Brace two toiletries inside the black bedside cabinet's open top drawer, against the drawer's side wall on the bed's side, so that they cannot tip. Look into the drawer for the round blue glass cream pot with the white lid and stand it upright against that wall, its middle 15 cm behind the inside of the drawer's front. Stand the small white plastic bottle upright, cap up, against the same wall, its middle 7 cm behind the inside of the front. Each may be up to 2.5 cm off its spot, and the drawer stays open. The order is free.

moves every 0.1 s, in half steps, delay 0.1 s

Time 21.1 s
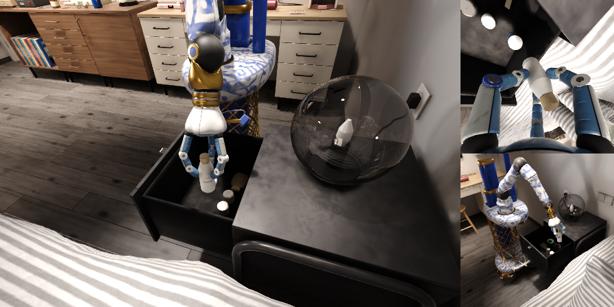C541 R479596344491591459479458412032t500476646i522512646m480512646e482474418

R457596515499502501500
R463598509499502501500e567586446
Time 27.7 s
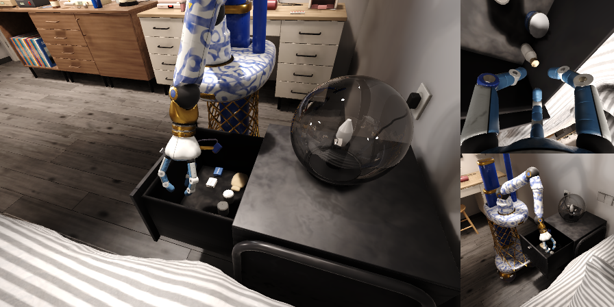C541 R461617353487590459471457414041t500471646i525515646m475514647e495491406

R519420518
R515442514
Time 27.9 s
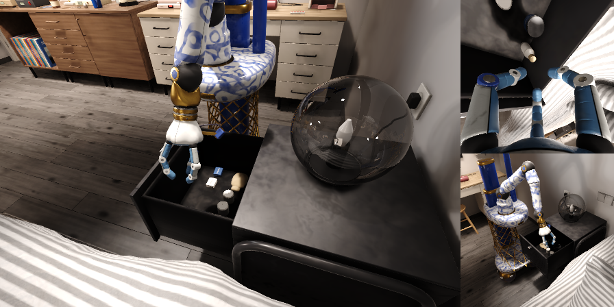C541 R463607355486590459471457414041t500471646i525515646m475514647e493481412

R509462508
R504478504
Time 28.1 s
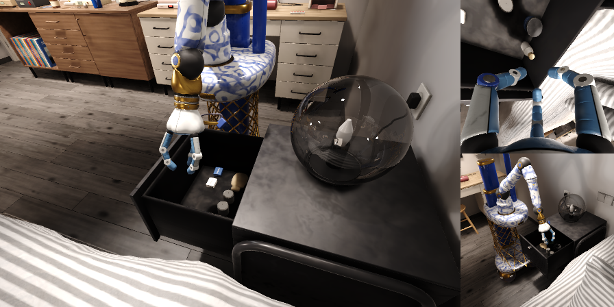C541 R465602356486590459471457414041t500471646i525515646m475514647e490475418

R501492501500498500500
hold
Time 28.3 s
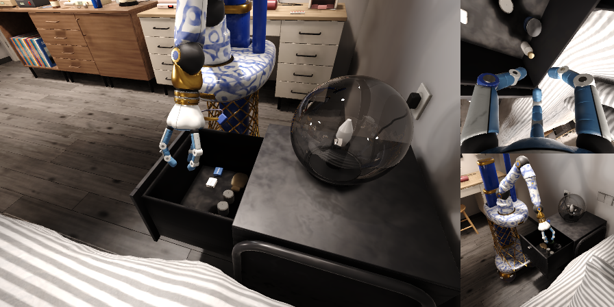C541 R465600357486590460471457414041t500471646i525515646m475514647e489473420

hold
hold
